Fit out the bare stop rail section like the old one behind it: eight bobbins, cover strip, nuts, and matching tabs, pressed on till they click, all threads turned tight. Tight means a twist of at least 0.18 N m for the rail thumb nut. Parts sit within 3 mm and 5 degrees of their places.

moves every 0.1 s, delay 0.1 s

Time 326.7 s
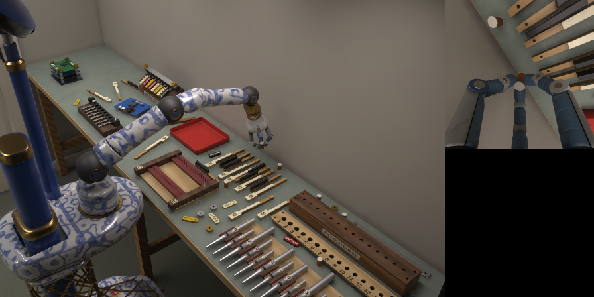C534 R533759648523596512410517540012t500486646i513507646m488507646e448693603

R459487517499497501500e470465507
R454491518499496501500e470468505
R451495519499496501500
R451498519499496501500
R450499520499496501500
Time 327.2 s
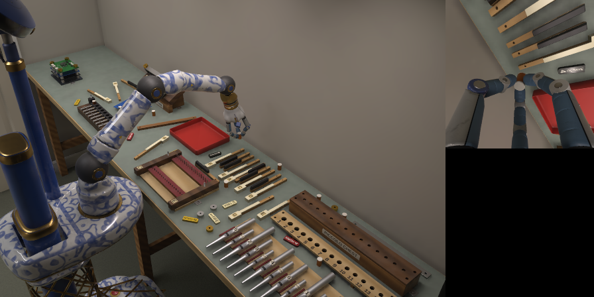C534 R509754658522597512407516534012t500486645i513507646m488507646e432674606

R449499520499496501500
R449499520499495501500i489494494m510493495
R450500520499495501500
R450500520499496501500
R450499520499496501500
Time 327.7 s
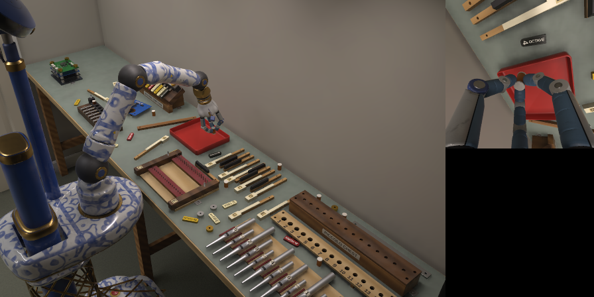C534 R481754669520597513405516526012t500486646i513507646m488507646e417664607

R449499520499496501500
R450500520499496501500
R450500520499495501500
R450499520499495501500e479497506
R450500520499496501500e479498507
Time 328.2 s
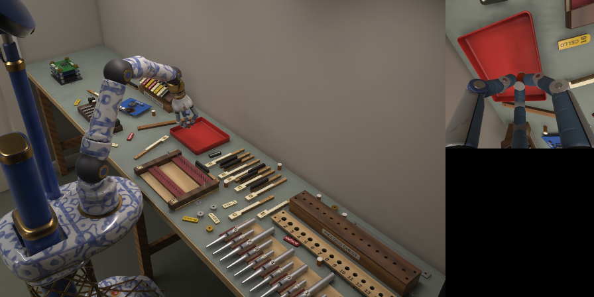C534 R454754681518598513403516518012t500486646i513507646m488507646e405660609

R450500520499496501500e481499507
R450499520500496501500
R450499520500496501500
R450500520499496501500
R451500520499496501500
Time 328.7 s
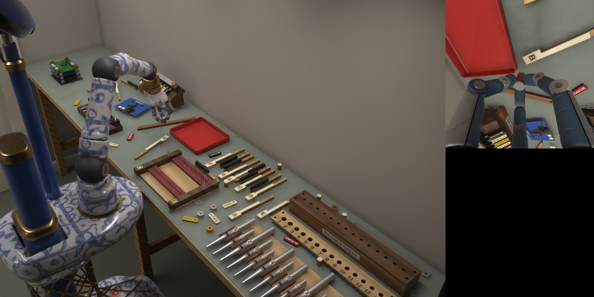C534 R426754693516598513402515510012t500486646i513507646m488507646e394659613

R451500520500495501500
R449500520500495501500
R450500519500496501500
R451500520500496501500
R451500520500496501500
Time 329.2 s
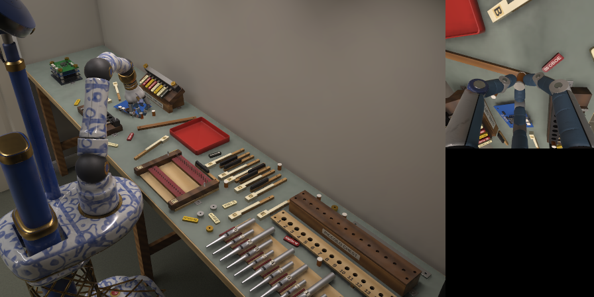C534 R398754704514598513401514502012t500486646i513507646m488507646e385663620

R452501519499496501500
R454502518500496501500
R458503517500496501500e480516514
R460505516500496500500
R465509514500497500500
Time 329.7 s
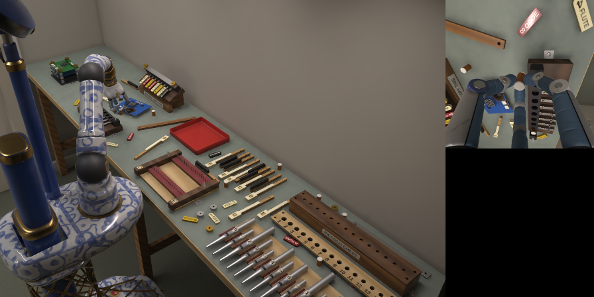C534 R373755715512598513401513494012t500486646i513507646m488507646e375671628

R471513512500498501500
R482516507
R492517502501499500500
R499511500
hold
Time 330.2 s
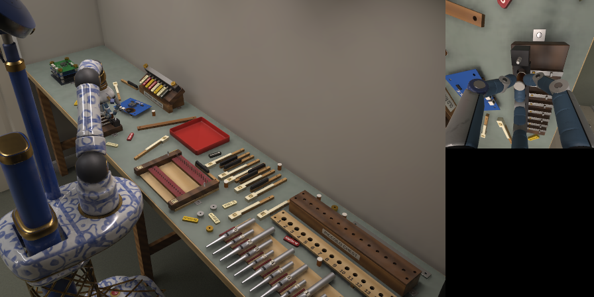C534 R362763719512598513401513491012t500486646i513507646m488507646e369679634

hold
Rt500507497m509492494
hold
R501501500
R501502501
R501503501
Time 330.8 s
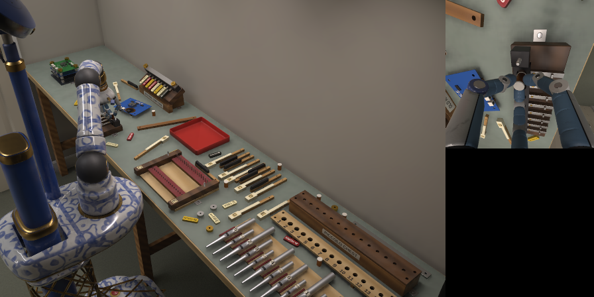C534 R363763719511598514401513491012t500485646i513507646m488506646e369679634

R501505500
R500505499
R500505499
R500505500
R500505500
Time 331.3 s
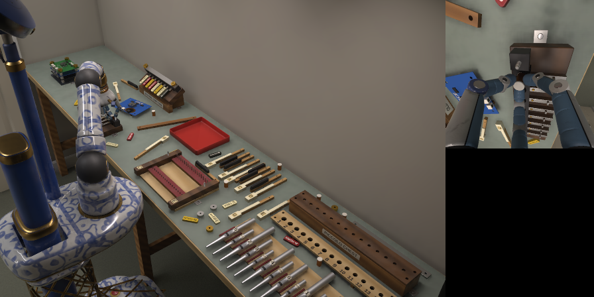C534 R363766719511598513401513491012t500485646i513507646m488506646e369680635

hold
R500500500
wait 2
Rt500504498i494497497m505497497
Rt500501500i499500500m501500500
Rt500499500i501500500m499500500
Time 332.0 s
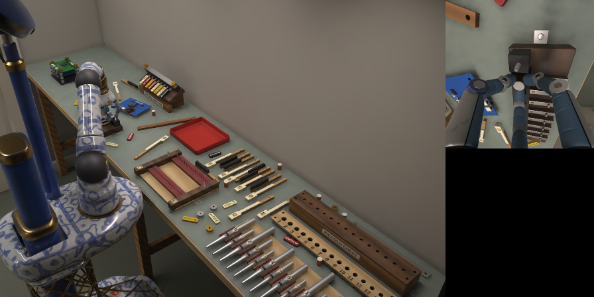C534 R363767720511598513401513491013t500485646i513507646m488506646e369680635

Rt500498500i502501500m499500500
Rt500498500m498501500
Rt500498500i502501500
Ri501501500
Rm498501500
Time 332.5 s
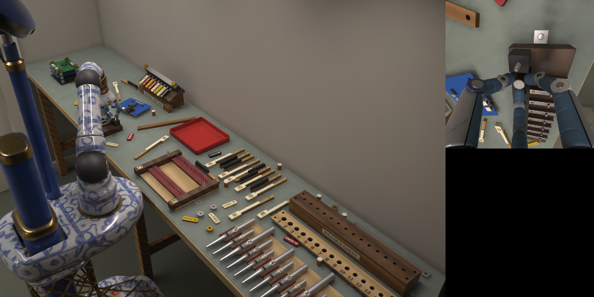C534 R363767720511598513401513491018t500482646i515508646m486507646e369680635

Ri501501500m498502500
Rt500499500
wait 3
R501489499
R503478498
R514475493
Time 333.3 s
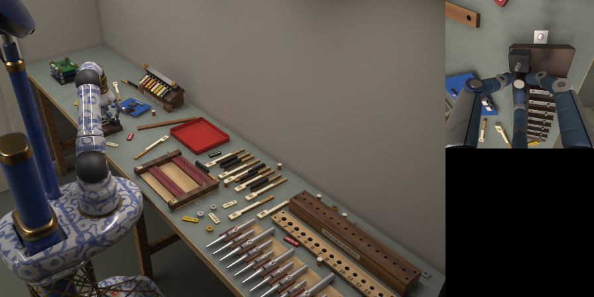C534 R363765720511598513401513491022t500481646i516509646m483510646e369680635

R527478487
R538486481499503500500
R545495476499506500500
R548499475499509499500
R548499475499512499500
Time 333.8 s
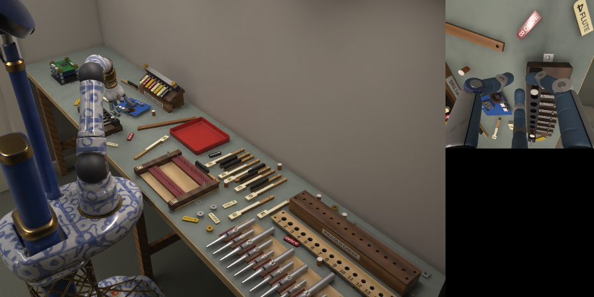C534 R378757711512598513401513495022t500481646i516510646m483510647e377669626

R548499476499515499500
R548499476498516498500
R547500476498516498500
R547500476499517498500e507493491
R548499476500517497500
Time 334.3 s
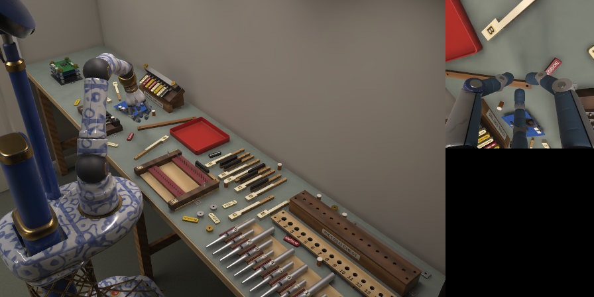C534 R405756697517598507404515522022t500481646i516510646m483510647e385662619

R547499476500516497500
R547500476499516497500
R547500476499516497500
R547499476500514497500
R548499475501511497500
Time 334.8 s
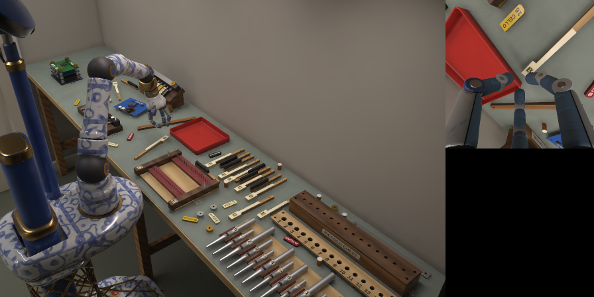C534 R431756683523597501416519550022t500481646i516510646m483510647e390660615

R546500476500507498500
R544501478500504499500
R532505484
R520508489
R509505495
